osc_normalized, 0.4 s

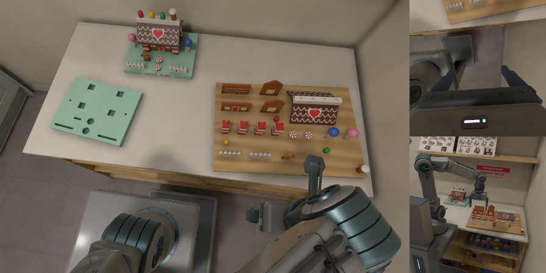R 152 -301 325, 0 0 -100, 0 -100 0, 110. Base. Camera 144 -149 797, 34 5 -94, 13 -99 0

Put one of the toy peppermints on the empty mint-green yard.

[0.097, -0.067, -0.075, 0.000, 0.000, 0.028, -1.00, 0.000, 0.000, 0.000]
